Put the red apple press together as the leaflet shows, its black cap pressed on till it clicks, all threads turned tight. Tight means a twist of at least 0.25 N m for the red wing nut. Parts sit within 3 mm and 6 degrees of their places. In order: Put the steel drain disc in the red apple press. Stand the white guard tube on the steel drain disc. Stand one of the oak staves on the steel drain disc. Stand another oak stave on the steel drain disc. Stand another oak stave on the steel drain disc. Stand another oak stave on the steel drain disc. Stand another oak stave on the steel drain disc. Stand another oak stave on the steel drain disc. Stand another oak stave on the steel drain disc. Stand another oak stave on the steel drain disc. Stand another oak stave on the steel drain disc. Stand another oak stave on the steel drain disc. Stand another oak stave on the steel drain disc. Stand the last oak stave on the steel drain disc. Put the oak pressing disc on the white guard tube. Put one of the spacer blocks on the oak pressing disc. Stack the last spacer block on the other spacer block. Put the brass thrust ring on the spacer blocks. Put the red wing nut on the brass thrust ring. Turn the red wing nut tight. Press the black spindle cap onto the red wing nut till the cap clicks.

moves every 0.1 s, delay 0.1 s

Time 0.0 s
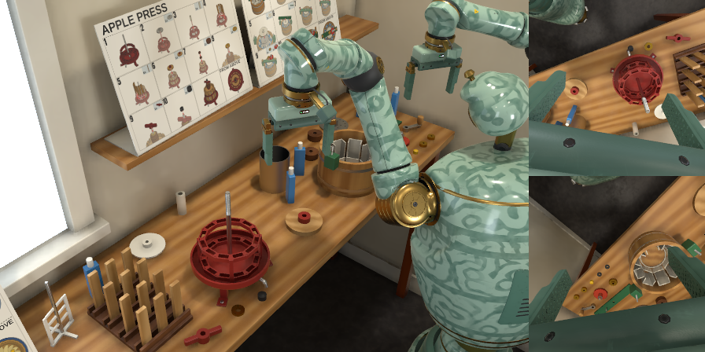C536 R609669566500600500404500471110e677639572 L521658478499600500404499471110e558636530

hold
L501500499
L503500497499497500500
L508500493499493499500
R501499499 L513500488498489498500
L519499484497485498500
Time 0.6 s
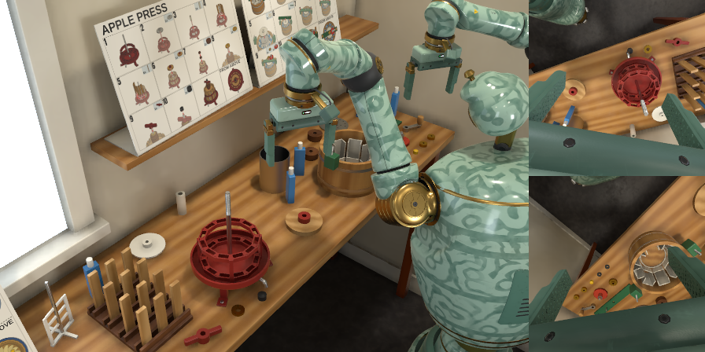C536 R609670566500600500404500471110e677639572 L523658477500600499407500464110e557636530

L525498482495481498500e488507503
L531498482494477498500e485509504
R500500500 L537497484494473498500e484510504
L543496486493469498500e484510503
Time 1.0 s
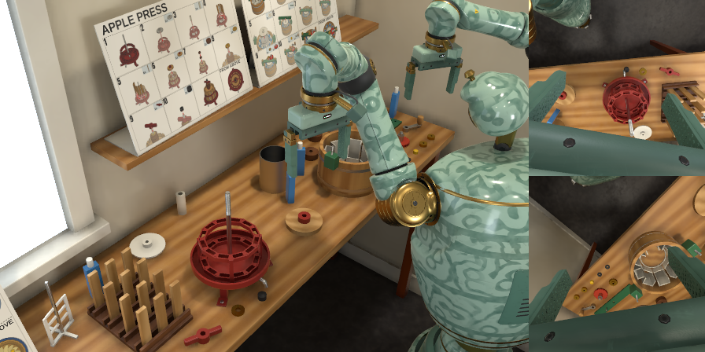C536 R609669566500600500404500471110e677639572 L532657470503600494418499443110e553638531

L549495491492466498500e483512504
L554495499491463499500e481514504
L556495509491461501500e480516504
L556496518490459503500e479518504
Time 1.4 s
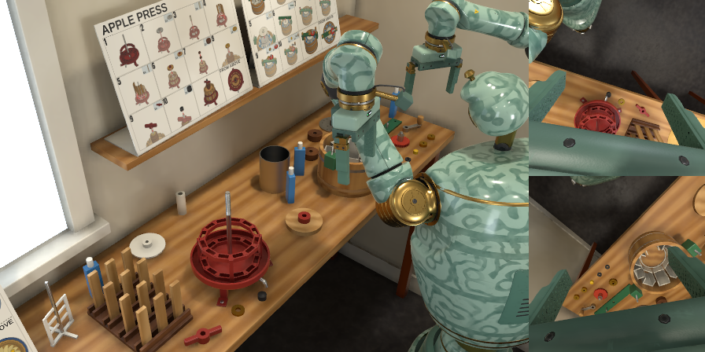C536 R609669566500600500404500471110e677639572 L554655467509598485460490409110e545645533

L555499527489458504500e479519504
L551503537488457506500e478521503
L546509546487457509500e477523502
L540516551487458511500e477523500
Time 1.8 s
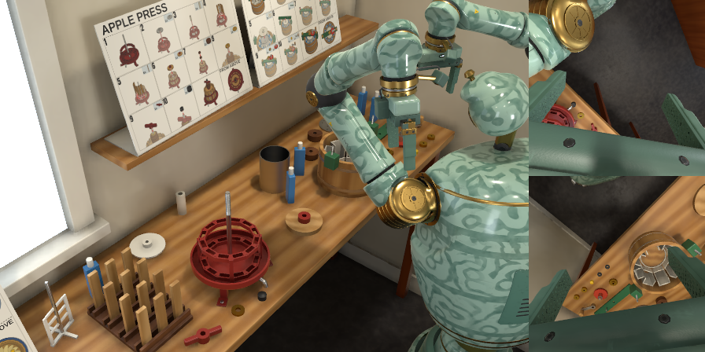C536 R609669566500600500404500471110e677639572 L573656477512597477512476404110e538651534

L532522553489460512500e477521495
L524528554492461512500e477519490
L516533553495462511500e477516483
L508535552500463510500e477512476
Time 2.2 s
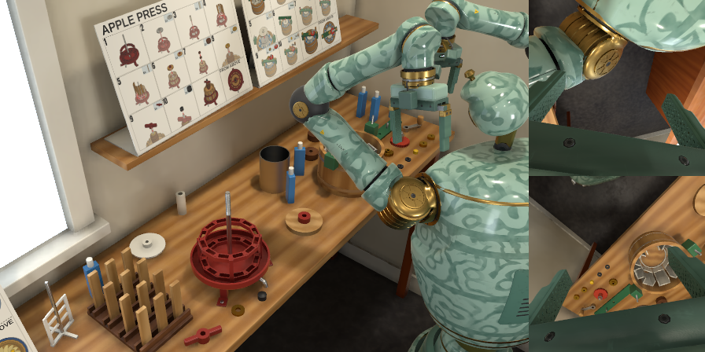C536 R609670566500600500404500471110e677639572 L587664498510594468567469432110e529660533

L498536550505465510500e478508469
L488534547508468509500e479506464
L480531544510471508500e479507461
L473529540511473507500e482508460
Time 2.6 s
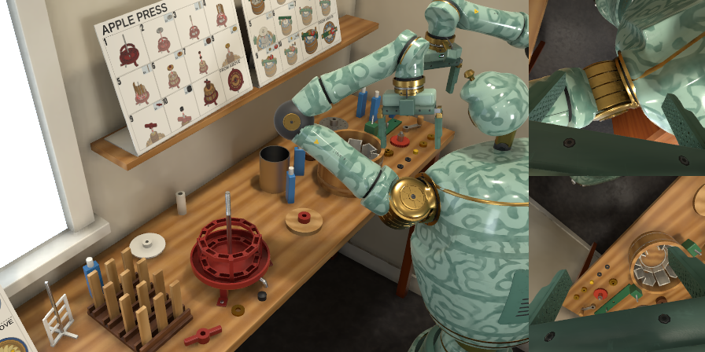C536 R609669566500600500404500471110e677639572 L587679519511596475595482473110e520664522

L468527534510476507500e485510463
L466525528509479507500e486512466
L467523521508482506500e489513471
L469520516506485505500e491512474
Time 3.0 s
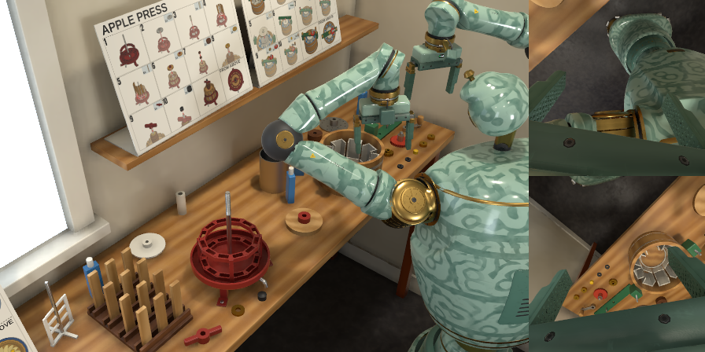C536 R609669566500600500404500471110e677639572 L573692535506599492599494508110e512669504

L473518512505487505500e493511478
L477515509504490504500e495510482
L482512506503493503500e496509486
L487509504502495502500e497506489
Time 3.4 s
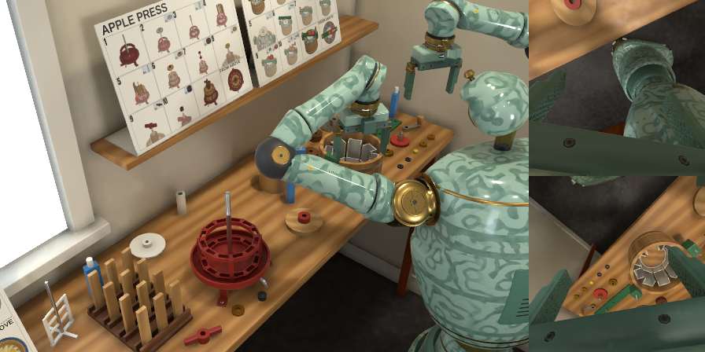C536 R609670566500600500404500471110e677639572 L564699539502600498597499524110e510673498

L492505502e498504494
L497502500501498501500
hold
hold
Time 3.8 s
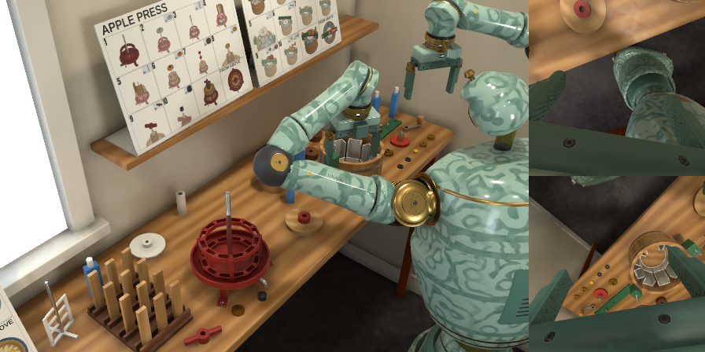C536 R609670566500600500404500471110e677639572 L560702540500600500596500529110e510675495

hold
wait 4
R500499499 L501498499
R501494498e501494497 L501493499e500498503
R501486498e501486494 L501486498e500493504
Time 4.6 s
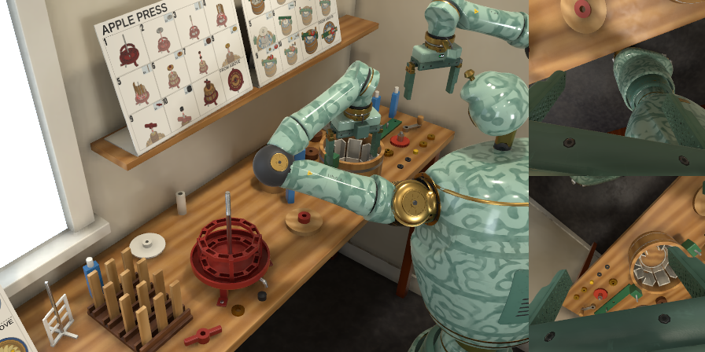C536 R609669566500600500404500471110e677638572 L560701540500600500596500529110e510675496

R501478497501500500500e501479491 L500479498e500486503
R501473497e500475489 L500473498501500501500e502481502
R501471499e500475488 L500471499e503478501
R500474500e500477490 L501474499e503478500
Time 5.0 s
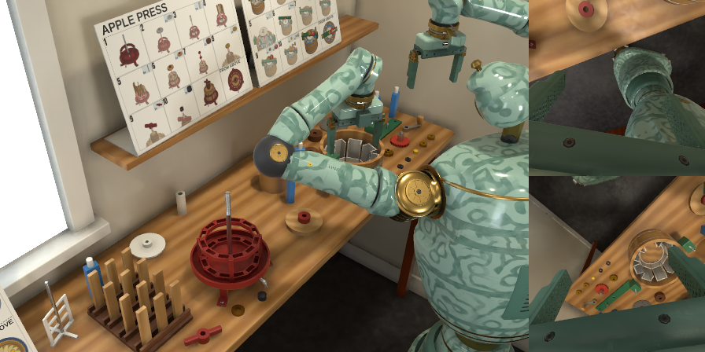C536 R610660565500600501404500471110e677631568 L560692539500600501596500529110e510670497

R500477500e500478492 L501477500e502479499
R500478500e501478493 L500477500e502479499
R500478500e501478494 L500478500e502479498
R500478501e500478494 L500478500e502479498
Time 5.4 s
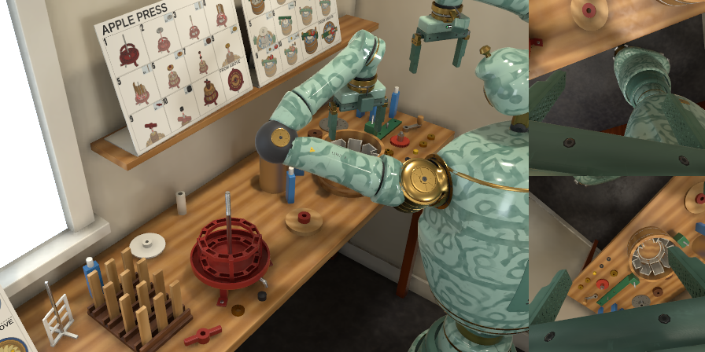C536 R609650565500600501404500471110e677621564 L560682539500600501596500529110e511660496

R500478502e500478494 L500479501e502479499
R500483502e501480497 L500482501499500500500e501481499
R500490501e501487500 L500490501e500488499
R500496501e501495501 Le500496500
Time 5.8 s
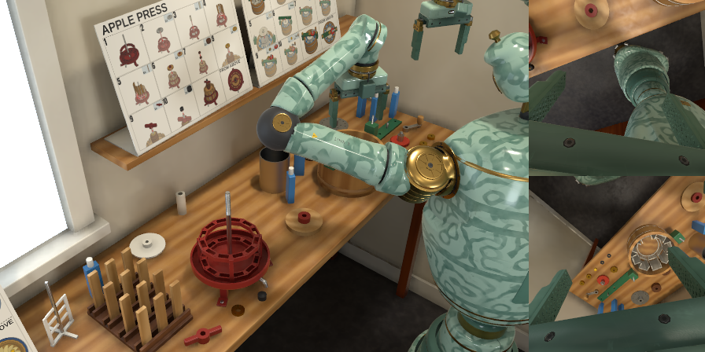C536 R609642566500600501404500471110e677612562 L560674540500600500596500529110e512652496

R500500501499500500500e500500501
hold
hold
hold
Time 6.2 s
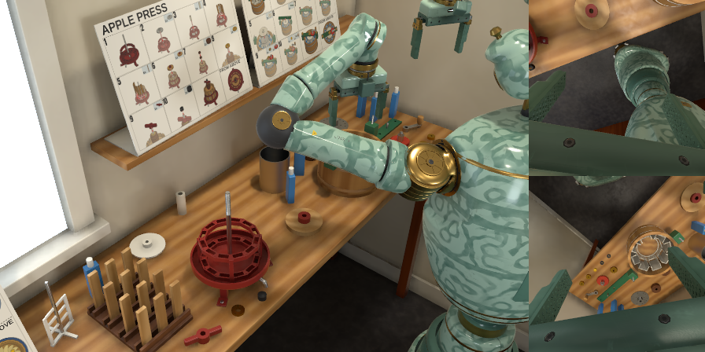C536 R609642566500600500404500471110e677611563 L560674540500600500596500529110e512651496

B500502503
L500499500 B502508511
B504517524
B506526539
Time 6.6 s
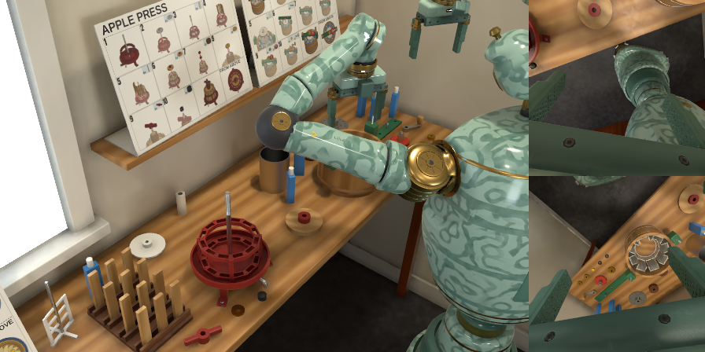C536 R606641566499600500405499469110e675611563 L558673538499600500595501531110e510651494

B507535551
B509542561
B510548570
B510552576
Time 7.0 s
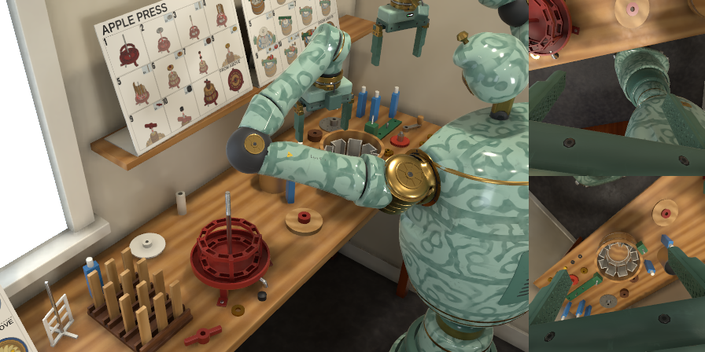C536 R579642556500600500411500455110e651611565 L535674522500600500589500545110e497651473

B510554578
B510554577
B509551574
B509547568
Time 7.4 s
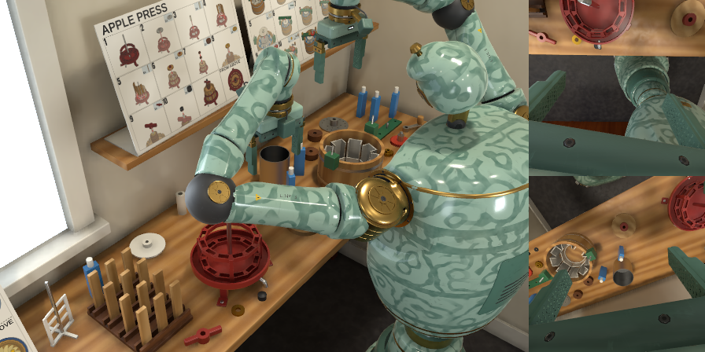C536 R539642532500600500425500434110e603611557 L505674488500600500575500566110e480651428

B508542560
B507534549
B506525537
B504515522
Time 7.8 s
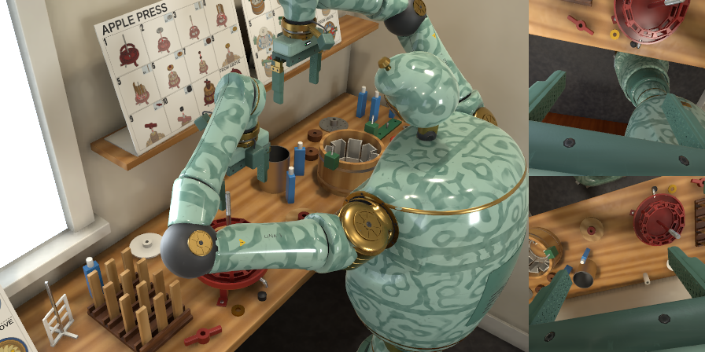C536 R520642515500600500434500424110e582611550 L492674466500600500565500576110e476651406

hold
hold
hold
hold
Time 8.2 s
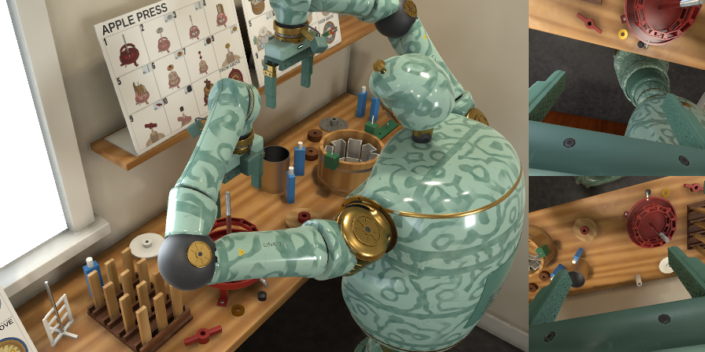C536 R517642512500600500436500423110e576611547 L491674463500600500564500577110e475651399

hold
R504507511501507501500
R509516525502514502500
R513523538503520503500
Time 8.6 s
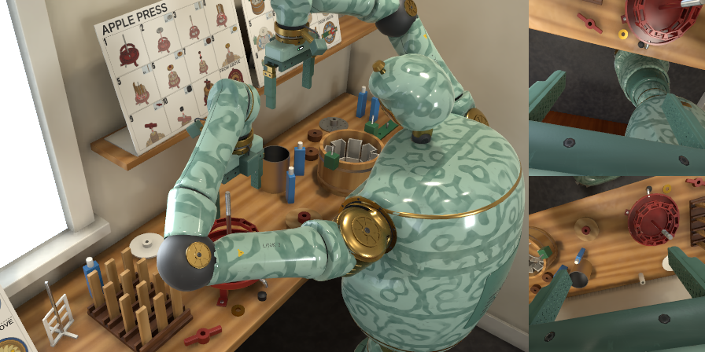C536 R518644515499600501431500427110e577611549 L491674462500600500564500577110e475651399

R514527544504525504460
R515529545504527505460
R515530545503526505460
R516530547503526505484
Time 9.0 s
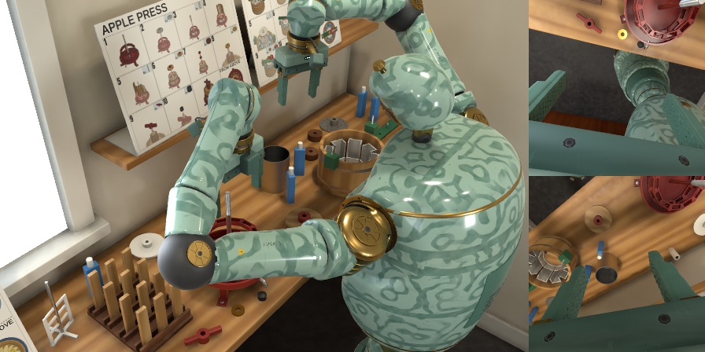C536 R524655533494600507411498455070e585615566 L491674463500600500564500577110e475651400

R516530547503527506500
R516530546503527506500
R515530546502526506500
R515529546502526507500
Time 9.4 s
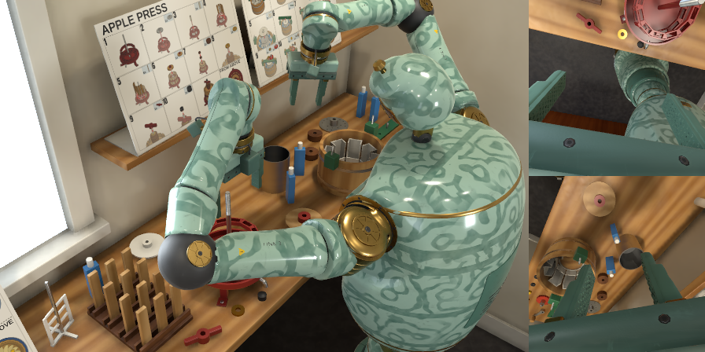C536 R530668553489598514401490492054e596622581 L491674463500600500564500577110e475651399

R515529546502526508500
R516530546501526508500
R516530546501525509500
R515529546501525509500
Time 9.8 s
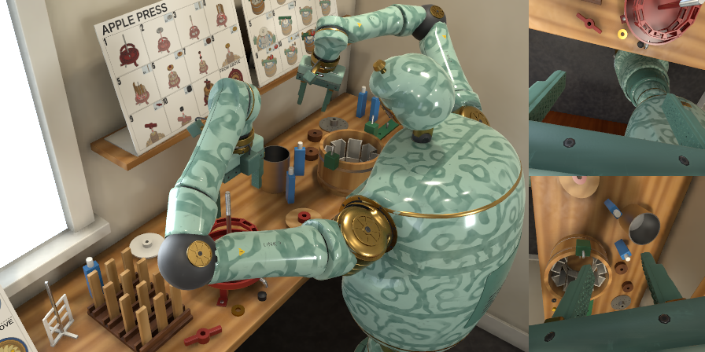C536 R536681572484597520407479529054e608632592 L491674463500600500564500577110e475651399

R515530546500526509500
R515530546500527510500
R515530546500527511500
R515529547500527511500
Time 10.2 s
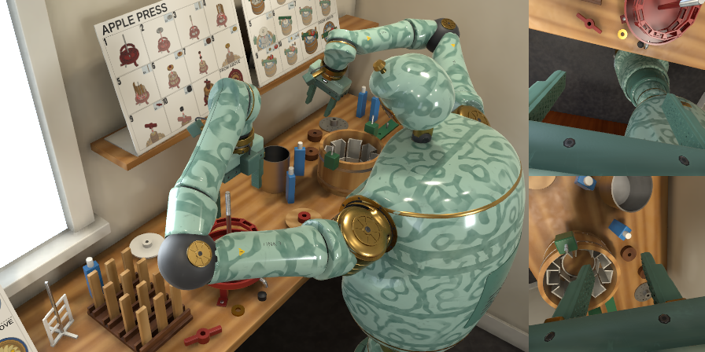C536 R543695594479594527432466564054e624646600 L491674463500600500564500577110e475651399

R515529547499526511500
R516529546499527512500
R516530547499527513500
R515529547498527513500
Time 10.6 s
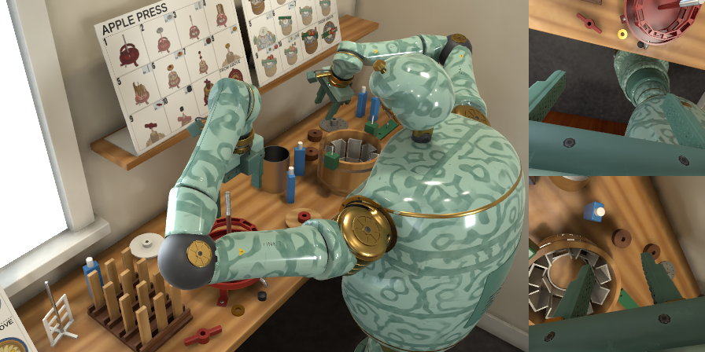C536 R548706611475591533463459583054e632655601 L491674463500600500564500577110e475651399

R515529547498527514500
R515529546498527514500
R515529547497527514500
R515529547497526515500
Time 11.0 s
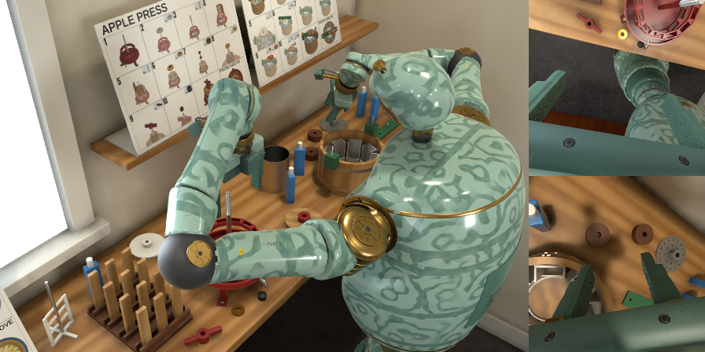C536 R555719631472587540505460592054e641665601 L491674463500600500564500577110e475651400

R515529547497525516500
R515529547497524516500
R515529547497523517500e501510500
R514529547497522517500
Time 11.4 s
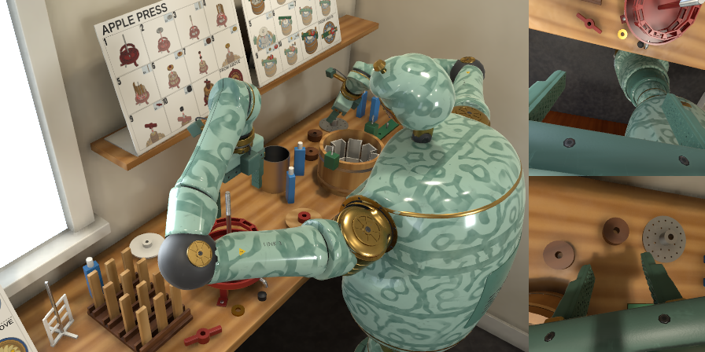C536 R561732650469583545545471584054e644672600 L491674463500600500564500577110e475651400

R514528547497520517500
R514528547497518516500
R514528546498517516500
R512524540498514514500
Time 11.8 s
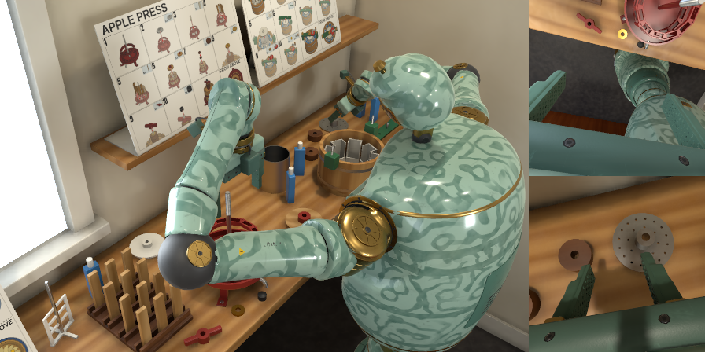C536 R567744670464578551572489569054e642676601 L491674463500600500564500577110e475651400

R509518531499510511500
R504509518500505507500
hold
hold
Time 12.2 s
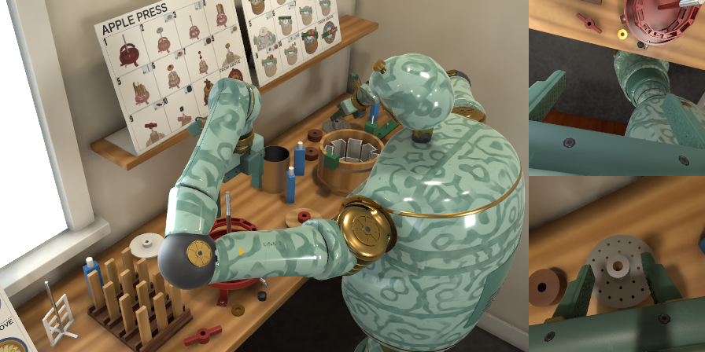C536 R570751681460574554580500560054e638682602 L491674463500600500564500577110e475651400

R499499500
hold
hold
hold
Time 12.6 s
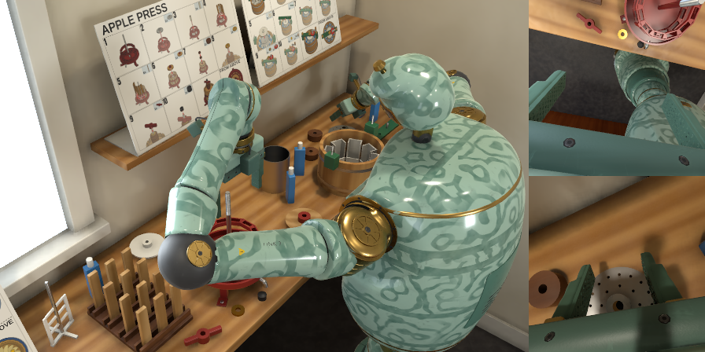C536 R570751681460574554580500560054e637682602 L491674463500600500564500577110e475651400

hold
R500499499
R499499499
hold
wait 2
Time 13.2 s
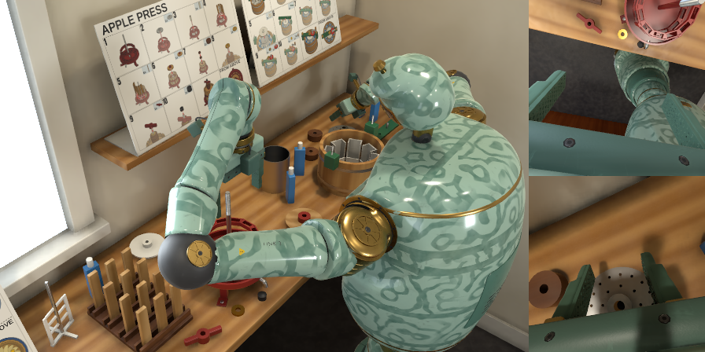C536 R570751680460574554580500560054e637682602 L491674463500600500564500577110e475651400

R505499493499495500500
R509499486499490499500
R515499479499484499500
R517499475499480500500
R516498477500481501500
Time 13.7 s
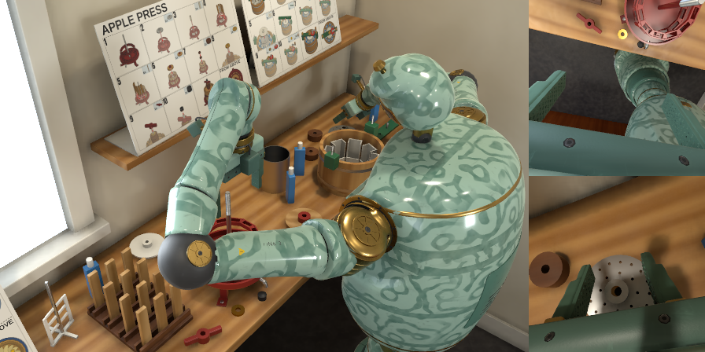C536 R573751675454575547572500570054e643681600 L491674463500600500564500577110e475651400

R512498482501485501500
R506498490500492501500
hold
R500499499500499500500
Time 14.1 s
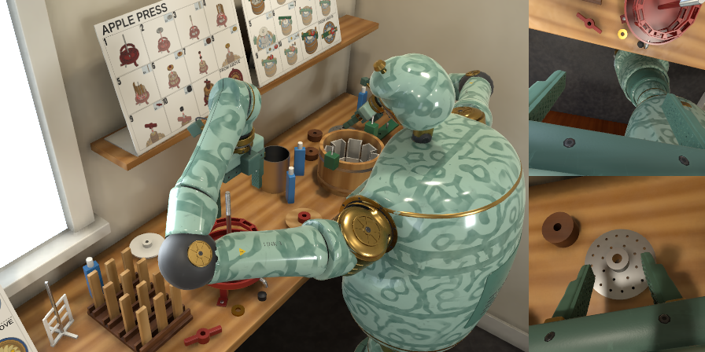C536 R578750668445574538556500583054e652680597 L491674463500600500564500577110e475651400

hold
hold
hold
R496507503
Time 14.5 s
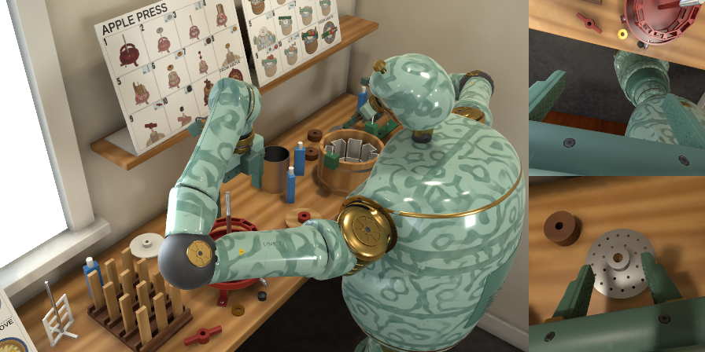C536 R578750668444574537555500583054e652680597 L491674463500600500564500577110e475651400

R491514506
R488518508
R488516508
R493510505500500501500
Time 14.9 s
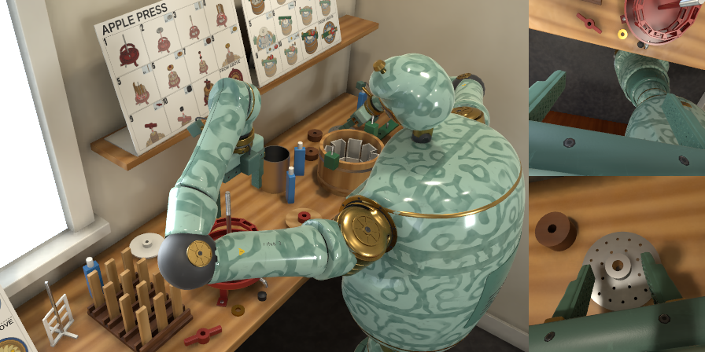C536 R574756671444574537555500583054e647683599 L491674463500600500564500577110e475651400

hold
hold
hold
R500499500500500500460
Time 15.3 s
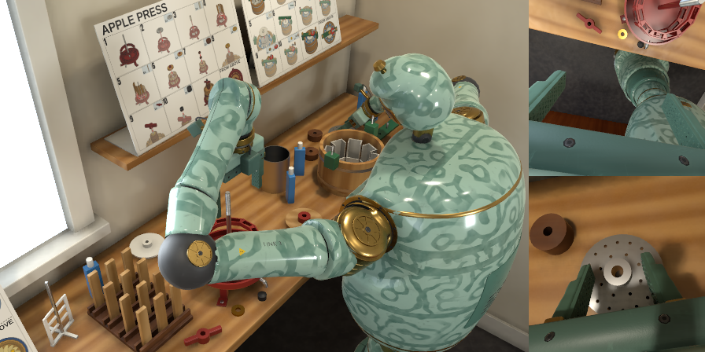C536 R573757671444574537555501583054e644685599 L491674463500600500564500577110e475651400

R500499500500500500460
R500499500500500500460
R500500499500500500490
R500500499500500500490
R500500499500500500490
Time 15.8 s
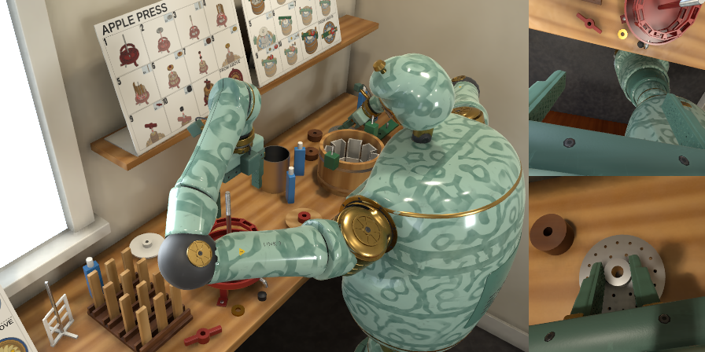C536 R573757671444574537555501583028e644685599 L491674463500600500564500577110e475651400

hold
hold
R500500500
hold
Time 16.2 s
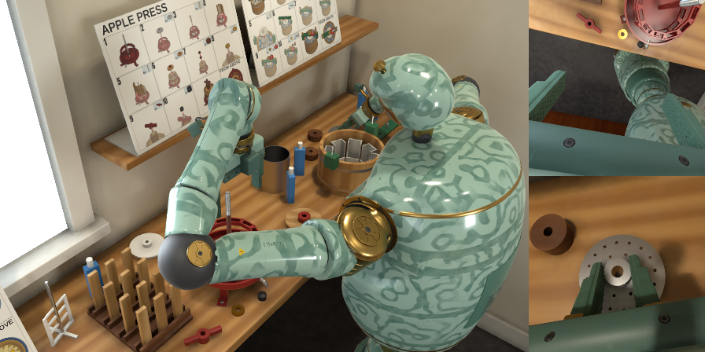C536 R573757671444574537555501583028e644685599 L491674463500600500564500577110e475651400

hold
R499485498500499499500
R496470494500498499500
R489458483501495498500
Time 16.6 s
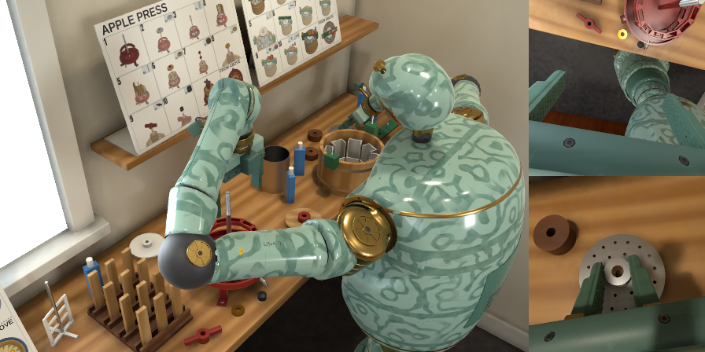C536 R573754671444575536555500584027e644684599 L491674463500600500564500577110e475651400

R483454470502492496500
R479451463502489494500
R476450460502488494500
R475450459503487494500e503485500
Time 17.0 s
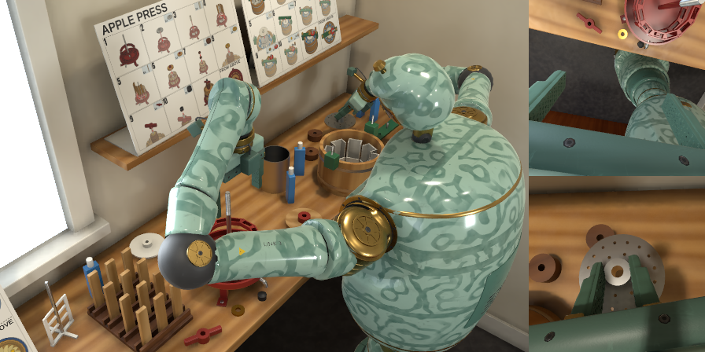C536 R565734657446578531542494590027e651675597 L491674463500600500564500577110e475651400

R475450459503486494500
R475451457502485494500
R475455455502485494500
R475460452501484495500
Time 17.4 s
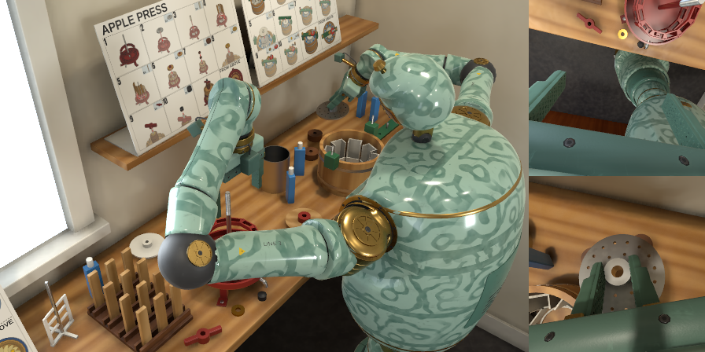C536 R556717641448582524525488596027e651671598 L491674463500600500564500577110e475651400

R475467449500483495500
R476475445499483495500
R477482444499483495500e482489506
R478487442498483496500e479487506
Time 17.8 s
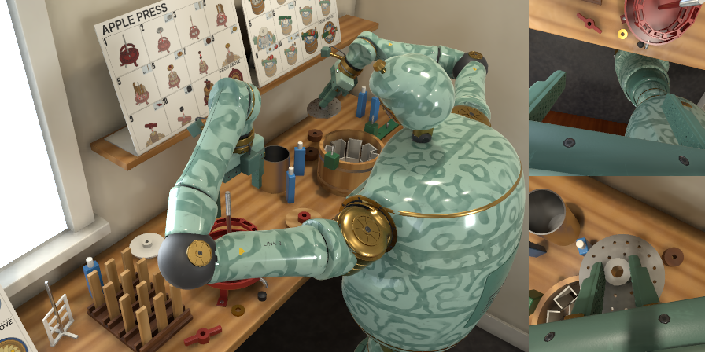C536 R546705620450586513502486599027e645667600 L491674463500600500564500577110e475651400

R479489441497483496500
R479489441496483497500
R479490441496482497500
R478490441496482498500
